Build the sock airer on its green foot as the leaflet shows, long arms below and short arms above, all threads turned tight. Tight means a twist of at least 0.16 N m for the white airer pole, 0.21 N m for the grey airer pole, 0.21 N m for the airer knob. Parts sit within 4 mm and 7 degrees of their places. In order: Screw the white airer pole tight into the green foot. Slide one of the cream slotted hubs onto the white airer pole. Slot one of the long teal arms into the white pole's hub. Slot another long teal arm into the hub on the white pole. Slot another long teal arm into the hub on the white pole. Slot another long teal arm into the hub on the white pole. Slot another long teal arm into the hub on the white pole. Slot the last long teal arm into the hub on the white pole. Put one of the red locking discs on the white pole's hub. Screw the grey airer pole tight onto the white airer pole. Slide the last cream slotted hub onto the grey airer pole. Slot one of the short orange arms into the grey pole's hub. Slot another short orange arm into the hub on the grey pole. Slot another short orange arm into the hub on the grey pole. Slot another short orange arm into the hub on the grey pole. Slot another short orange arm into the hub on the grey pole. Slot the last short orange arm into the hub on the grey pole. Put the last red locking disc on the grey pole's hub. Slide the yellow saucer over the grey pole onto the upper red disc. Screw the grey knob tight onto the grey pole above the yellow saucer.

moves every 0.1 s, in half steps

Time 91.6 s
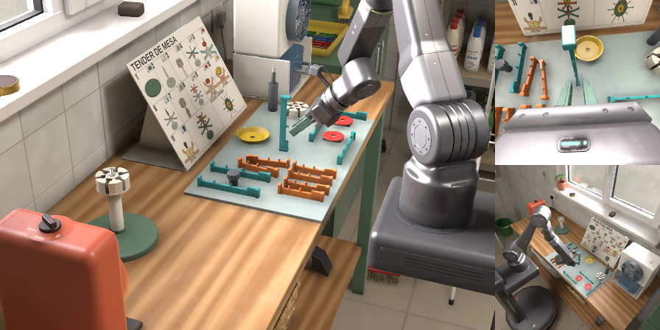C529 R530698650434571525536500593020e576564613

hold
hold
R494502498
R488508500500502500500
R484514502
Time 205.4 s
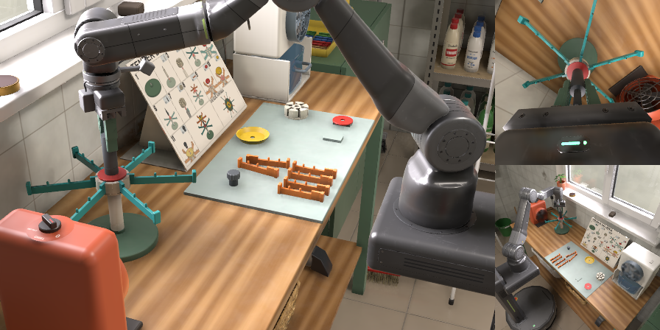C529 R432660554500600500539500408027e520572544

R502498502500538500500
R502498500500510500500
hold
hold
R502498502500500500511
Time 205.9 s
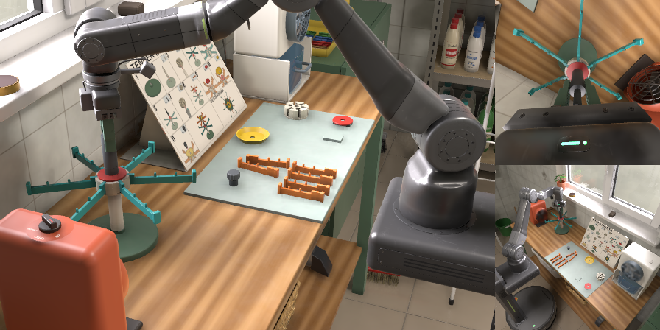C529 R432660554500600500530500405027e520572544

hold
hold
hold
R504498500500476500500
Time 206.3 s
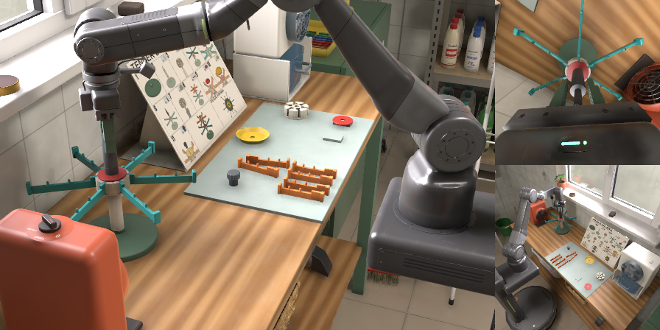C529 R432660554500600500532500405038e520572544

R504498500500436500500
R504498500500408500500
R502498502500398500500
R502498502500398500500
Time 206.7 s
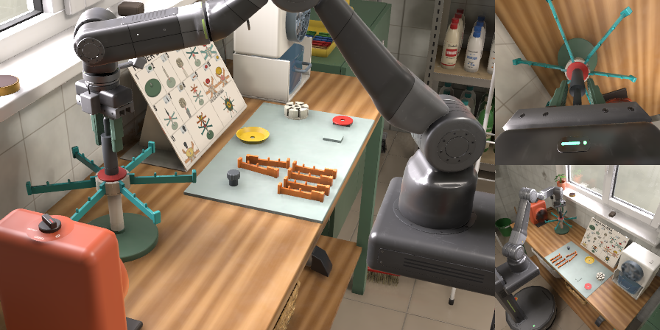C529 R432660554500600500585500447038e520572544

R502498502500398500500
R504498500500398500500
R504498500500398500500
R502498500500398500500
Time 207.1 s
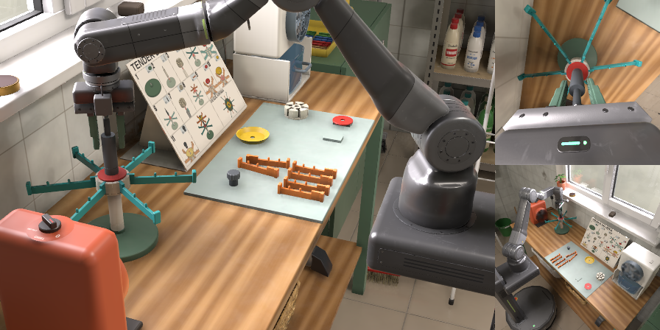C529 R432660554500600500598500521038e520572544

R502498502500398500500
R502498502500398500500
R504498502500398500500
R504498500500398500500
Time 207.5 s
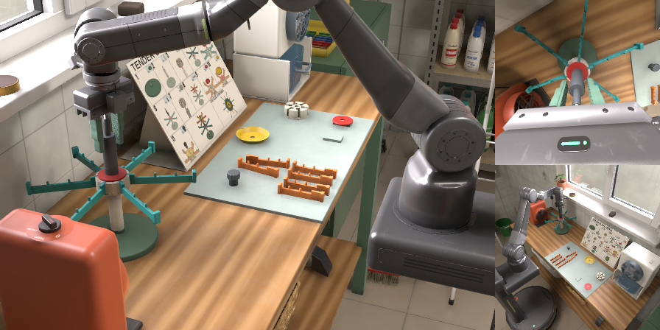C529 R432660554500600500555500583038e520572544

R502498500500398500500
R502498500500398500500
R502500502500398500500
R504498502500398500500
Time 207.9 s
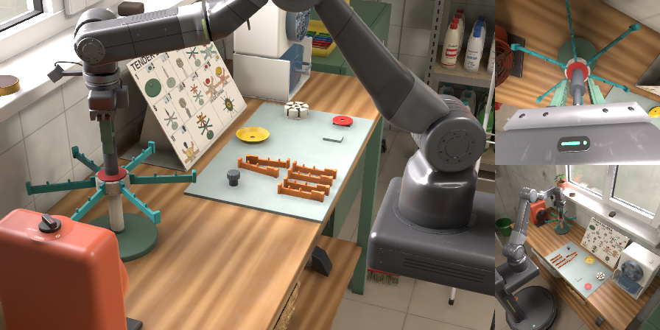C529 R432660554500600500481500598038e520572544

R504498502500400500500
R504498500500400500500
R502498500500398500500
R502498502500398500500
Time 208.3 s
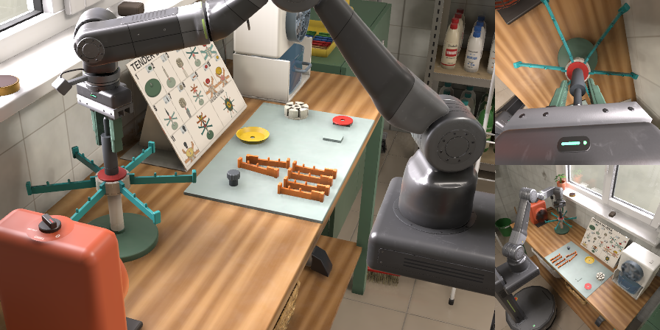C529 R432660554500600500418501558038e520572544

R502498502500398500500
R502498502500398502500
R502498500500398502500
R504498500500398500500
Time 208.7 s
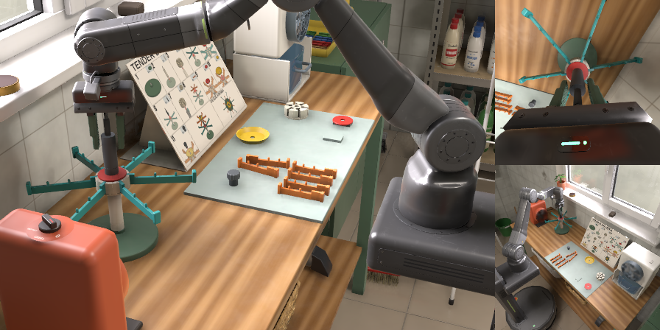C529 R432660554500600500401500484038e520572544

R504498500500398500500
R502498502500398500500
R502498502500398502500
R502498502500398502500
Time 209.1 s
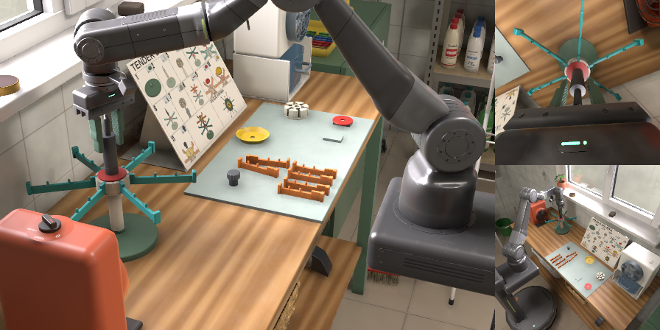C529 R432660554500600500440500420038e520572544

R504498500500398500500
R504498500500422500500
R502498502500462500500
hold
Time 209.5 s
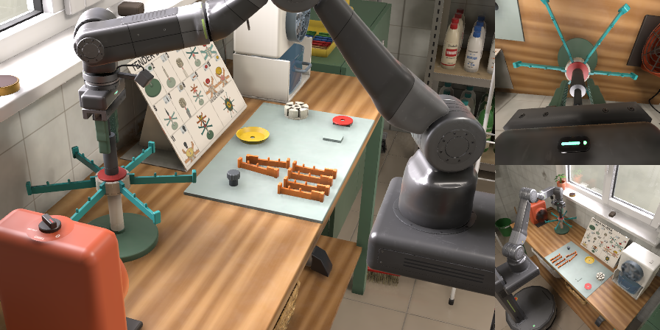C529 R432660554500600500482500402038e520572544

hold
R504498500500502502462
hold
R502498500500500500500
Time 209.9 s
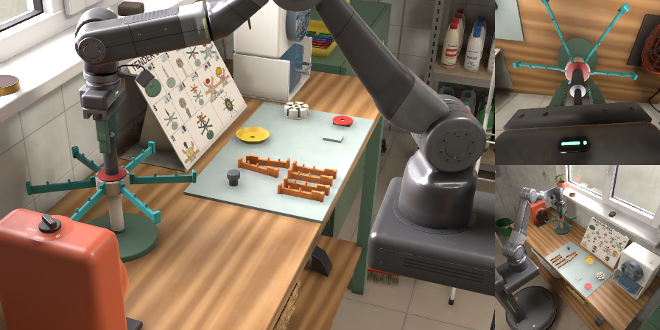C529 R432660554500600500482500402029e521572544

hold
hold
hold
R502500502500524500500
R502500502500564500500
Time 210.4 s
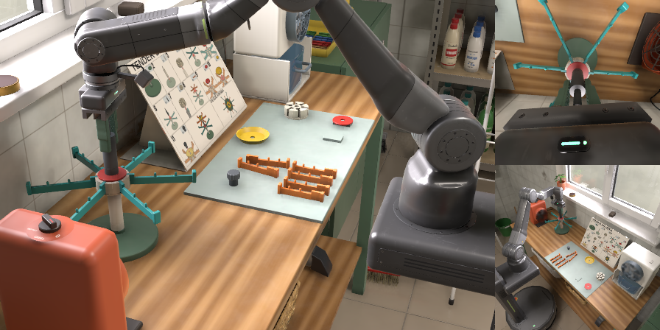C529 R432660554500600500475500403027e520572544

R502500502500592500500
R502500502500600500500
R502500502500602500500
R502500502500602500500
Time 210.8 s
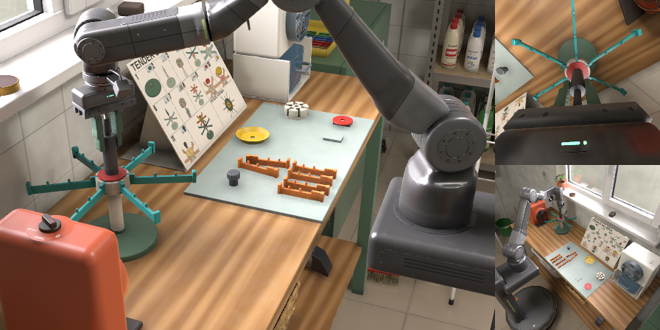C529 R432660554500600500417500444027e520572544

R504500502500602500500
R504500502500602500500
R502500502498602500500
R504500502498602500500
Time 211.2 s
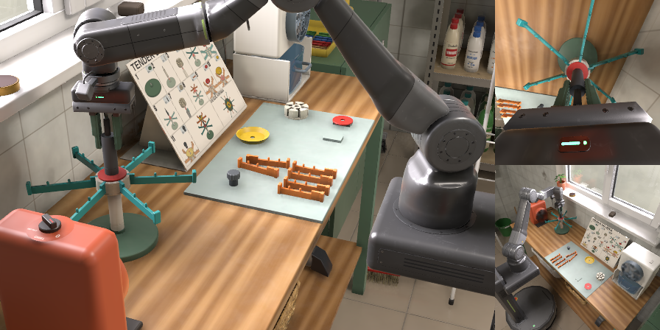C529 R432660554500600500402500518027e520573544

R504500502500602502500
R504500502500602502500
R504500502500604500500
R504500502500604502500
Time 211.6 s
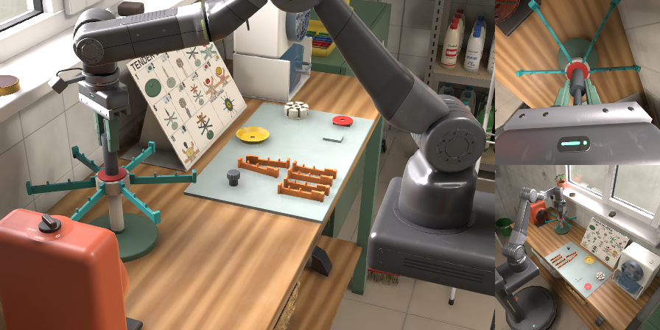C529 R432660554501600500442500582027e520573544

R504500502500602502500
R504500502500602500500
R504500502500602500500
R504500502500602502500
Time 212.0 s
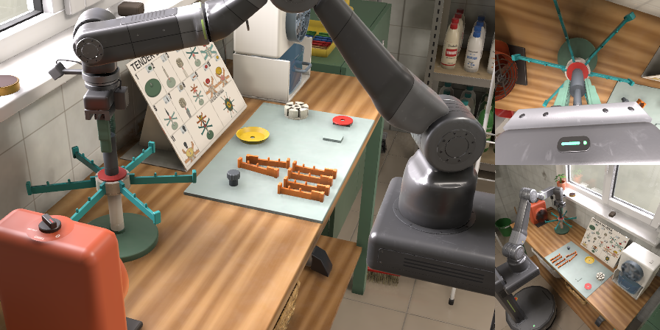C529 R432660554501600500516500599027e520573544

R504500502500602502500
R504500502500602500500
R504500502500602500500
R504500500500602500500
